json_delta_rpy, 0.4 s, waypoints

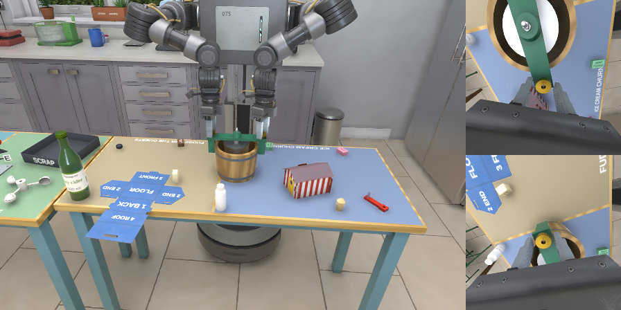R 447 -78 181, 0 0 -100, -100 8 0, 42. L 436 114 181, 0 0 -100, -92 39 0, 42. Base. Camera 1457 125 702, -85 -10 -52, -12 99 1

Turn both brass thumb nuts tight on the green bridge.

{"right": {"position": {"x": 0.1, "y": 0.0, "z": 0.1}, "rotation": {"roll": 0.1, "pitch": 0.0, "yaw": 53.3}}, "left": {"position": {"x": 0.2, "y": -0.3, "z": 0.7}, "rotation": {"roll": 0.0, "pitch": -0.2, "yaw": 53.3}}, "base": {"forward": 0.0, "left": 0.0, "turn_left": -0.1}}
